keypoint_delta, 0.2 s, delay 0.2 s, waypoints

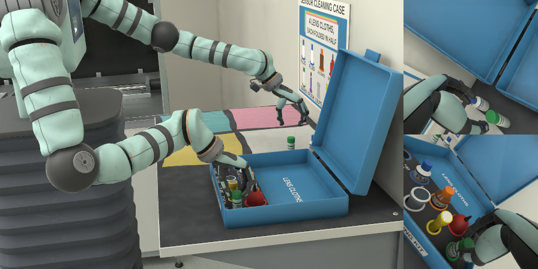R 46 519 1022, 3 100 -4, 98 -2 19, 16, tips 13 25 105, 18 53 105, 3 54 106. L 232 474 1362, 0 100 0, -98 0 21, 40, tips 12 -13 104, 18 -65 105, 4 -66 105. Base. Camera 591, -2 34 94, 100 7 0

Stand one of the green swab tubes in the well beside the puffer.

R500500500496500499505500501t500498500i500502500m500502500 L500500500496500502504500500t500500500i500501500m500500500 B500500499
